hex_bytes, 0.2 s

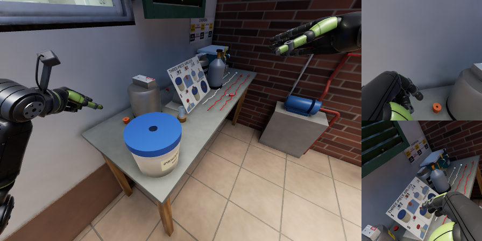R 247 58 385, -83 43 37, 39 -3 92, 96, tips 15 -12 123, 21 106 124, 4 106 125, -13 107 122, -28 104 102. L -312 241 406, 41 68 61, 80 5 -60, 35, tips 15 -12 124, 15 -81 125, 6 -43 74, -10 -40 66, -21 -39 60. Base. Head -5 38. Camera 510, 0 62 78, 100 0 0

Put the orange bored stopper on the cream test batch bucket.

8057FC8058008008000008008008008008008008008008008008008008008008007ED7E5826800800800A3D800800800800800800800800800800800800800800800800800800800800
